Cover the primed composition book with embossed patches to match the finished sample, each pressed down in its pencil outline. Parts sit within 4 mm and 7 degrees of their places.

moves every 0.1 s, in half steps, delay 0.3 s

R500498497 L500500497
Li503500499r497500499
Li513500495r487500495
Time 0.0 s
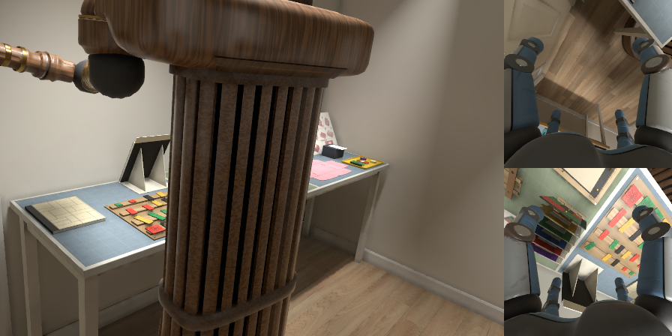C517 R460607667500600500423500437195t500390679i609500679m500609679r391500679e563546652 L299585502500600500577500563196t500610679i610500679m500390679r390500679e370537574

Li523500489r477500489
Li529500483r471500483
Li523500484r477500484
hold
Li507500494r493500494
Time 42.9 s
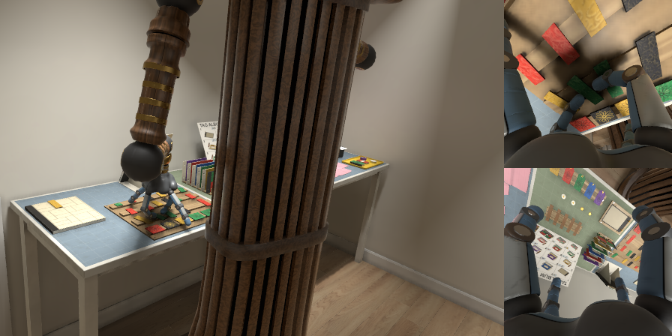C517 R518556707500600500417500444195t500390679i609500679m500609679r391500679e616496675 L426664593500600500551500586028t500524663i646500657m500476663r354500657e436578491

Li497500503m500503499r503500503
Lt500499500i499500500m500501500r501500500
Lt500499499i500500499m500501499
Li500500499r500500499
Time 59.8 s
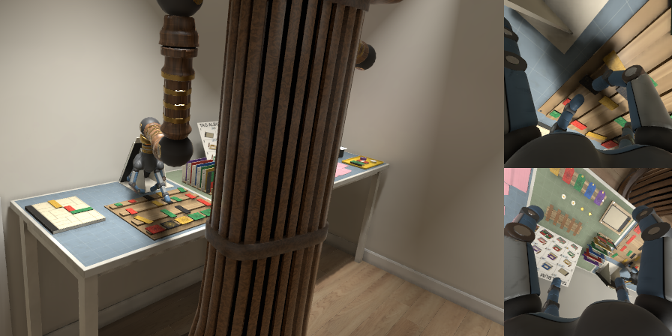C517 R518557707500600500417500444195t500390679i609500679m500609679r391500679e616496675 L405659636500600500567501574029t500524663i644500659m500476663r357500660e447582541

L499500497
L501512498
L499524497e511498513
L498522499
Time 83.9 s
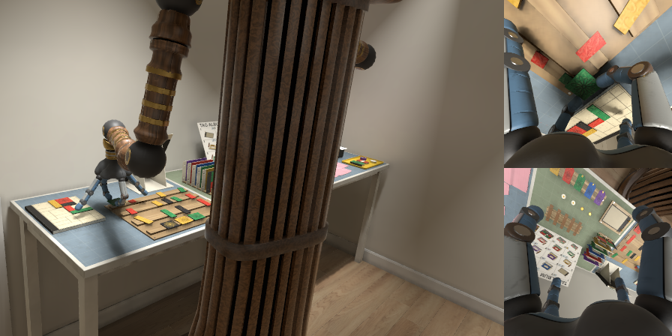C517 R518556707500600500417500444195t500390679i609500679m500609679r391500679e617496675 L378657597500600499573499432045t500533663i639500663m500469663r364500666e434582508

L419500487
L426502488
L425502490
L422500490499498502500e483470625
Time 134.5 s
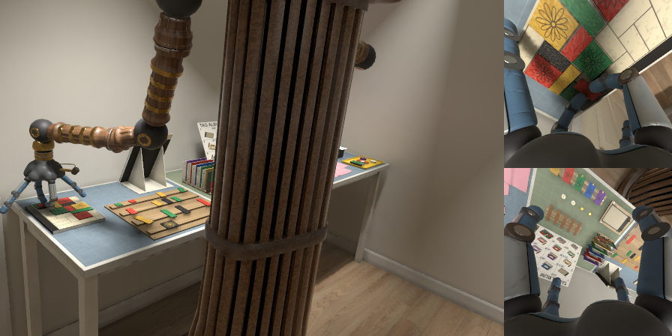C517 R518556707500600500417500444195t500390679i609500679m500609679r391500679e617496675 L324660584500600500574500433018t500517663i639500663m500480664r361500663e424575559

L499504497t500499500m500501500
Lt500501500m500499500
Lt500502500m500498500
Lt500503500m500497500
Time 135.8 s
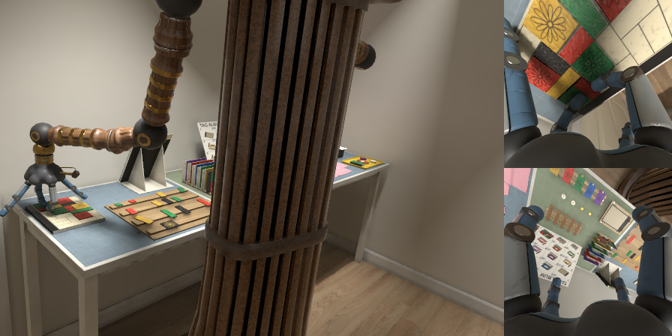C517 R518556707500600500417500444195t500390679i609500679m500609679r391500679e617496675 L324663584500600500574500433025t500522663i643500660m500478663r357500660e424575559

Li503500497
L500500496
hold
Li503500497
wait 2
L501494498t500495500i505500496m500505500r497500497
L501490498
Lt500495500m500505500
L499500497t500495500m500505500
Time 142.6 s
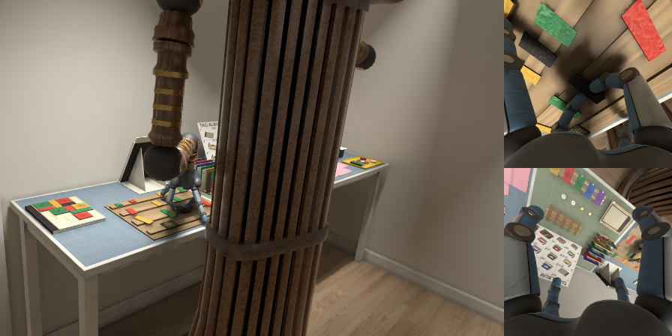C517 R518556707500600500417500444195t500390679i609500679m500609679r391500679e616496675 L446664614498600503569500573018t500518663i643500660m500481662r360500663e445583508

L476482490i500500499r498500498
L447476480e490496485
L414478465
L393482457
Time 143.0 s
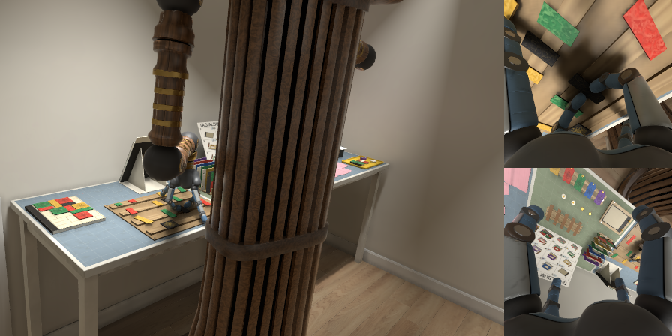C517 R518556707500600500417500444195t500390679i609500679m500609679r391500679e616496675 L445663613498600503569500573018t500518663i640500663m500480663r360500663e445583508

L382486455498500499500
L381490454
L378492455e496500495
L378494455500498500500e493502503
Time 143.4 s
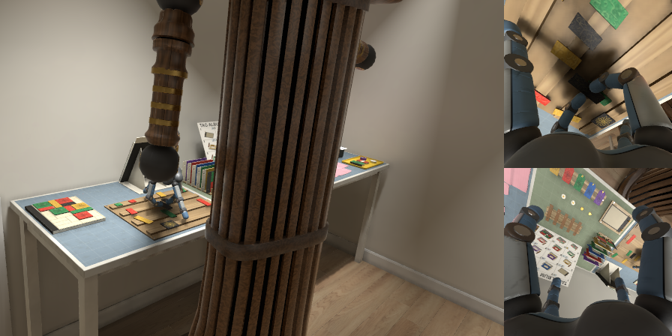C517 R518556707500600500417500444195t500390679i609500679m500609679r391500679e616496675 L425658606498600503569499573018t500518663i636500666m500480663r363500665e444581502

L381496454e495502513
L381498454499498502500e496504523
L379500453e496506535
L380500456499498502500e493508547
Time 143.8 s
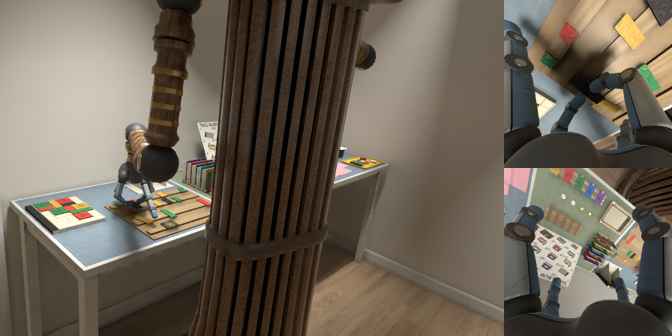C517 R518557707500600500417500444195t500390679i609500679m500609679r391500679e616496675 L398657596499600502568499573018t500518663i636500666m500480663r363500665e444581500

L381502454e490508559
L381502454497498501500e486506573
L379504453
L381506457
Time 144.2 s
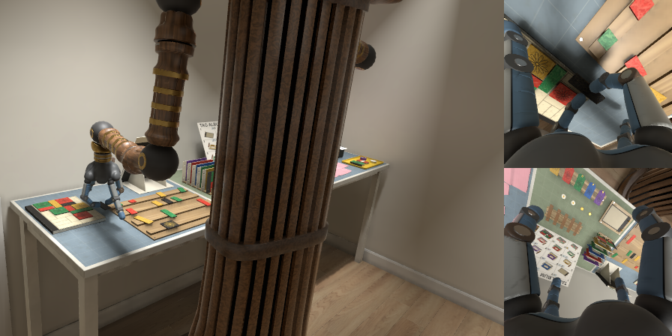C517 R518556707500600500417500444195t500390679i609500679m500609679r391500679e616496675 L372657587500600502568499574018t500518663i636500666m500480663r363500665e443582507

L383506458
L402508465
L429510474
L459506482
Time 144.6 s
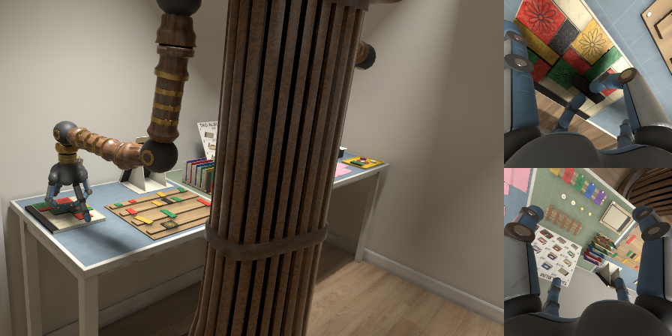C517 R518556707500600500417500444195t500390679i609500679m500609679r391500679e617496675 L345658577501600501567498574018t500518663i636500666m500480663r363500665e439583526

L484502492
hold
hold
Lt500499500
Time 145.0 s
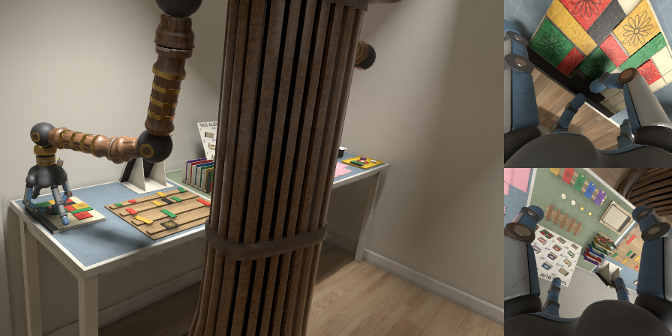C517 R518557707500600500417500444195t500390679i609500679m500609679r391500679e617496675 L332660572501600501567499574018t500518663i636500666m500480663r363500665e432581542

L498500499
hold
L501508498
L501516498
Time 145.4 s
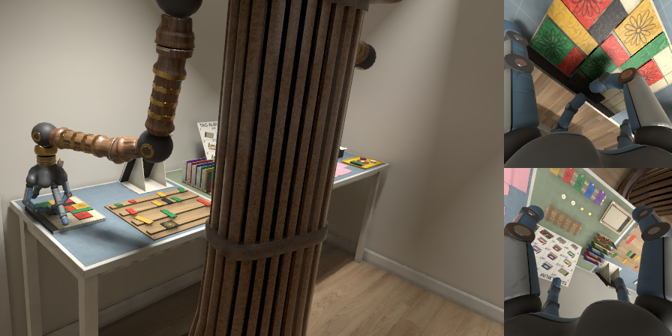C517 R518556707500600500417500444195t500390679i609500679m500609679r391500679e617496675 L332660572500600501567500574018t500518663i636500666m500480663r363500665e432581542

L501516498
L500510500t500499499i505500496r496500497
Lt500499500i502500499m500501500r499500499
L499500497t500501500i501500500m500499500r500500501
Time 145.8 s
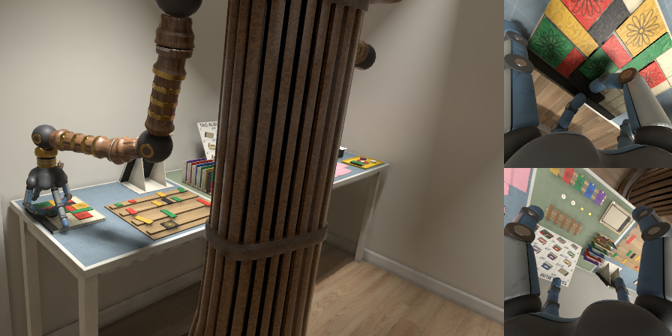C517 R518556707500600500417500444195t500390679i609500679m500609679r391500679e617496675 L332662572500600500567500574018t500518663i636500666m500481663r363500665e432581542

Lt500502500i499500501m500498500
Lt500503500m500497500
Lt500504500i503500497r497500497
Li506500495r493500494
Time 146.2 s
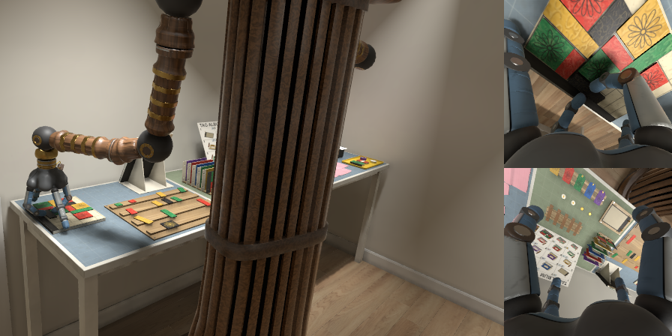C517 R518556707500600500417500444195t500390679i609500679m500609679r391500679e617496675 L332663572500600500567500574019t500518663i638500665m500480663r362500664e432581543

Li508500493r492500493
Lr491500492
Li504500497r492500493
Lr495500496
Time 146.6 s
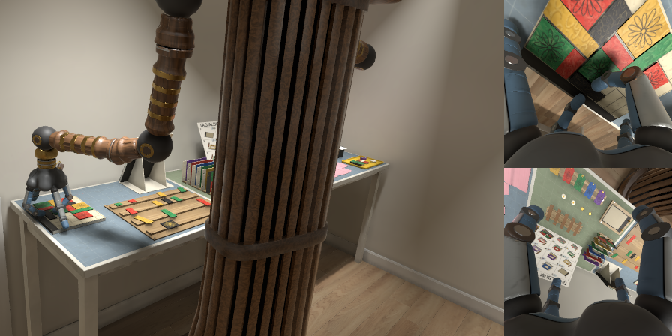C517 R518556707500600500417500444195t500390679i609500679m500609679r391500679e617496675 L332663572500600500567500574025t500522663i640500662m500478663r362500665e432581542

Li501500499r495500496
hold
Lt500497500m500503500
L499496497t500494500m500505500
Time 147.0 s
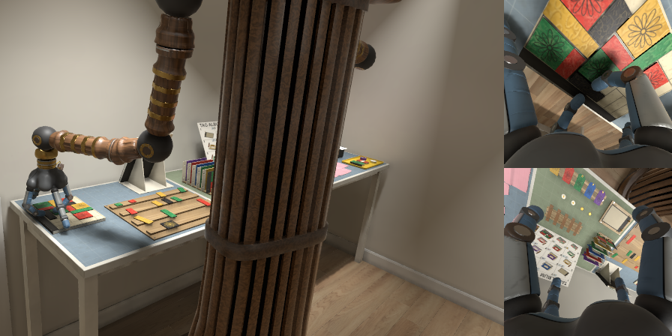C517 R518556707500600500417500444195t500390679i609500679m500609679r391500679e617496675 L332663572500600500567500574026t500523663i645500659m500478663r356500659e432581542

L499492497m500505500
Lt500494499m500506499
L501500498t500494500m500506500
L501506498m500505500
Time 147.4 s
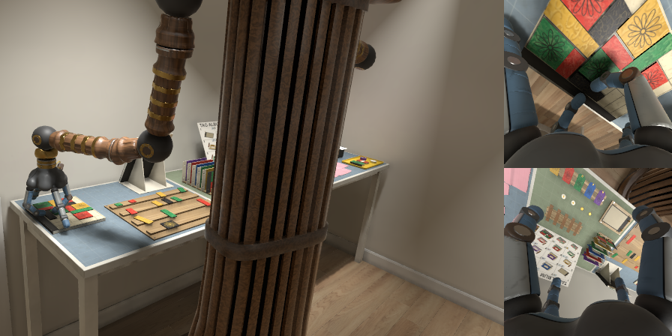C517 R518556707500600500417500444195t500390679i609500679m500609679r391500679e617496675 L332662572499600500567500574019t500519663i643500660m500481663r356500659e432581542

L501510498t500499499m500501499r499500499
L499510497t500499499i502500498m500502499r500500499
L499508497i504500496m500501500r498500498
L499506497t500500501i503500497m500500501
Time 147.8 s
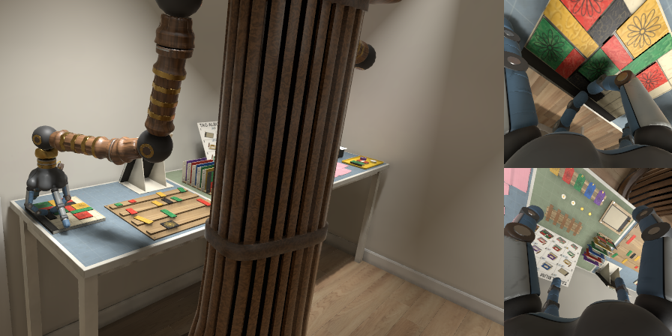C517 R518556707500600500417500444195t500390679i609500679m500609679r391500679e617496675 L332663572500600500567500574006t500512663i643500660m500487663r356500659e432581542

Li503500498r497500497
Lt500501501i502500498m500499501r498500498
Li501500499
Li499500501r498500498
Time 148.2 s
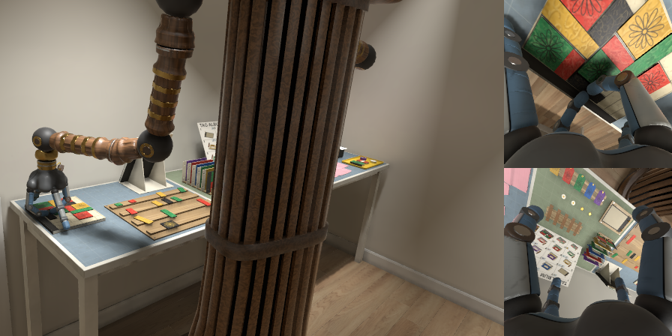C517 R518556707500600500417500444195t500390679i609500679m500609679r391500679e617496675 L332664572500600501567500574004t500511662i642500661m500488662r357500661e431581543

hold
L501502498i498500502r496500496
L513490501t500503501i499500500m500497501
L530478509t500509501i502500498m500491501r495500496
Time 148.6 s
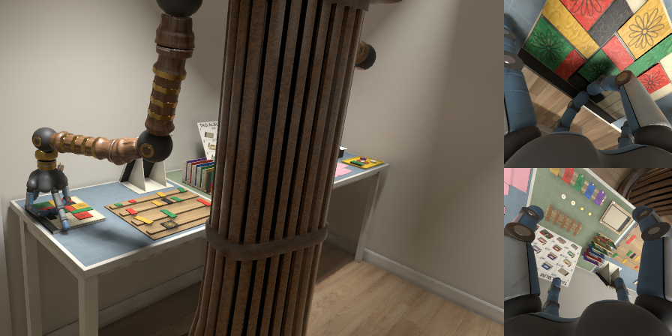C517 R518557707500600500417500444195t500390679i609500679m500609679r391500679e617496675 L332664572500600501567500574004t500511662i644500660m500488662r360500663e431581543

L560472517t500511501i504500496m500489501
L588472527501502498500t500509500i505500496
L607476532t500505500i505500496m500494500r496500496
L612484535501504498500i505500496r497500497
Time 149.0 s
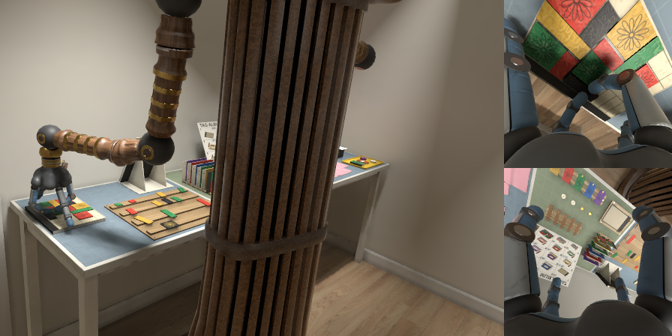C517 R518557707500600500417500444195t500390679i609500679m500609679r391500679e617496675 L337661574499600500567500574014t500517663i640500663m500483662r359500662e434582539

L614492536499506497500i502500498m500499500r497500497
L615494538r495500496
L614496540502504497500
L615500538502504497500r497500497e502494454
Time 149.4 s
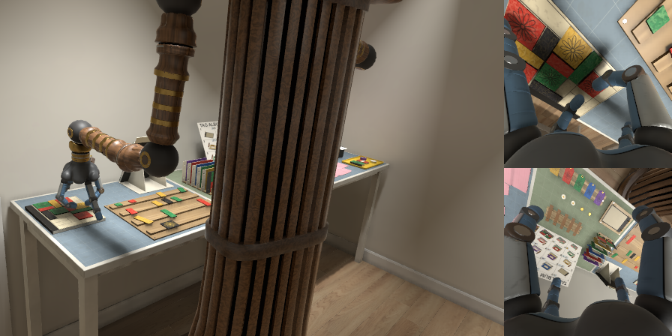C517 R518556707500600500417500444195t500390679i609500679m500609679r391500679e617496675 L360656582498600500569501572029t500524663i645500658m500476662r358500661e441583517

L611504536502504497500
L603508534
L576512525
L550514514
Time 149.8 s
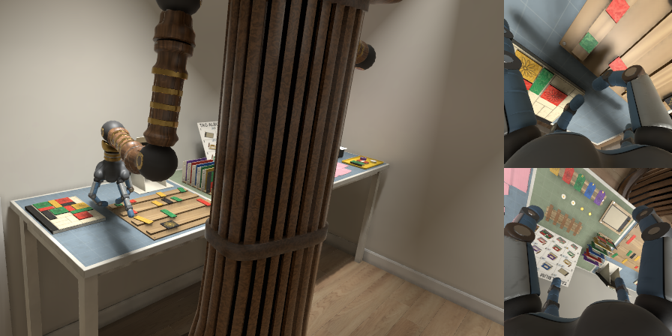C517 R518557707500600500417500444195t500390679i609500679m500609679r391500679e616496675 L385656591499600500571501570029t500524663i646500658m500476663r354500657e442582504

L525510505
hold
hold
hold
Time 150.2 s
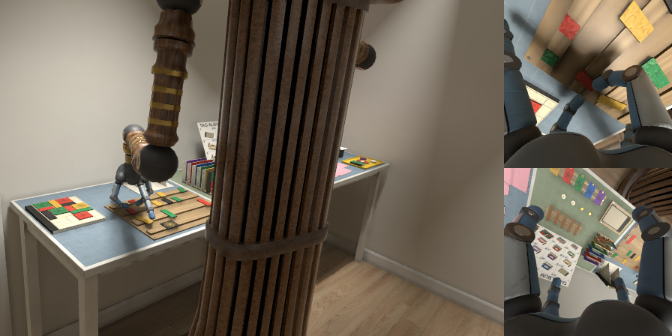C517 R518556707500600500417500444195t500390679i609500679m500609679r391500679e616496675 L401658596499600500571501570029t500524663i646500658m500476663r354500657e443581500

L498514499
L498526499500502500500
L499524497
L499516497
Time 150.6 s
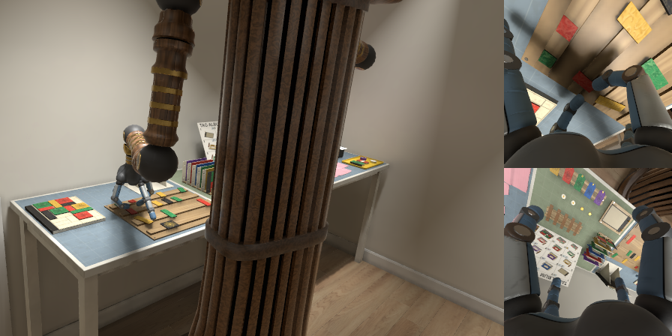C517 R518556707500600500417500444195t500390679i609500679m500609679r391500679e616496675 L401659596500600500571500570029t500524663i646500658m500476663r354500657e443581500

hold
hold
Lt500497500m500503500
L499500497t500492500m500508500
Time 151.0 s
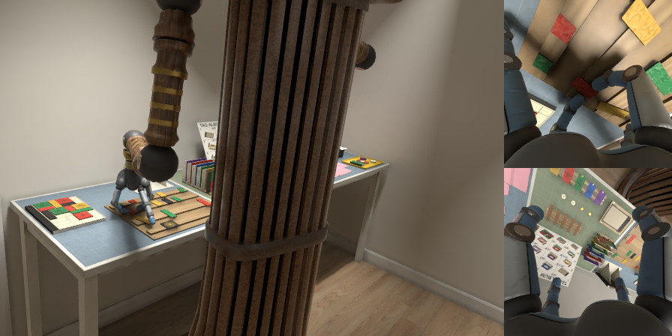C517 R518556707500600500417500444195t500390679i609500679m500609679r391500679e616496675 L401664596500600500572500569029t500524663i646500658m500476663r354500657e443581501

Lt500499500m500502499r501500501
Lt500499500i497500502m500502499r503500503
Lt500496500i500500499m500504500r500500501
Lt500495500i501500499m500504501
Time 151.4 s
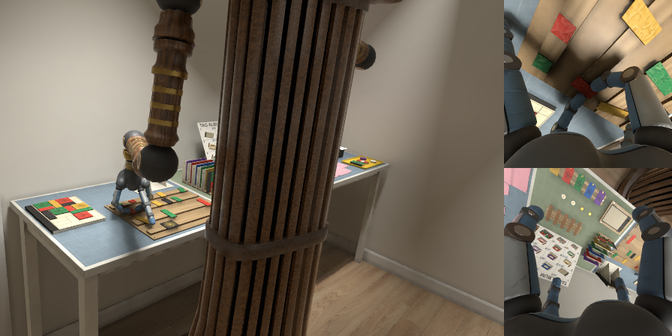C517 R518556707500600500417500444195t500390679i609500679m500609679r391500679e616496675 L401664596500600500572500569020t500519663i646500658m500480663r354500657e443581501

Lt500495500m500504500r499500499
Lt500499499i500500501m500502498
Lt500499498i496500503r501500501
Li495500504r502500501
